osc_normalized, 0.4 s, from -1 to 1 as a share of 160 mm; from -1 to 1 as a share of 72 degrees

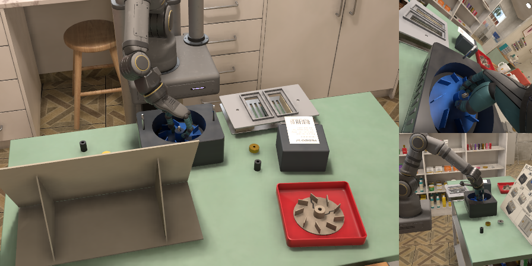R 472 -1 845, -1 4 -100, 62 78 2, 19, tips 12 23 104, 20 54 105, 5 54 105. Base. Camera 1562 -182 1748, -75 16 -64, 21 98 0

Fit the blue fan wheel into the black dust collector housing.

[-0.006, -0.002, 0.144, 0.000, 0.000, 0.000, 0.46, -0.007, -0.114, 0.030, 0.011, 0.068, 0.016, 0.000, 0.061, 0.019, 0.000, 0.000, 0.000]
